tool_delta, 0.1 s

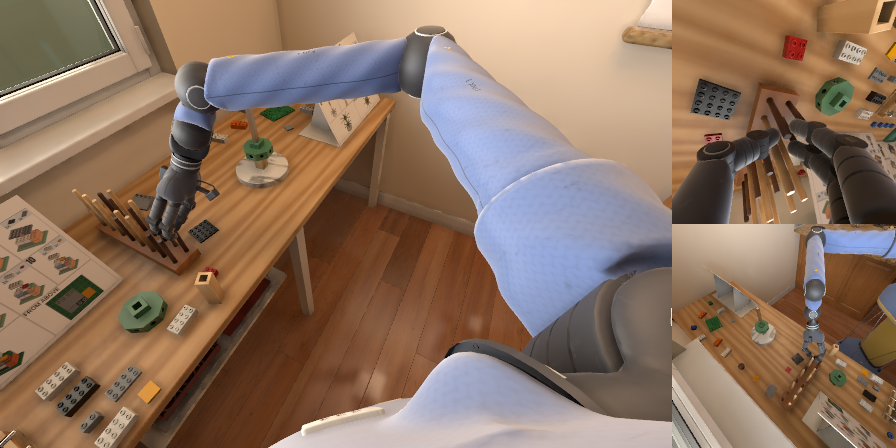R -410 566 468, -43 86 -27, -16 -37 -92, 11, tips 0 -17 177, 15 16 178, -15 16 178. Base. Camera 687, 0 76 65, 100 0 0

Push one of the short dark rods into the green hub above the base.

R500500500500500500492t500505500i500495500m500496500 B500500500
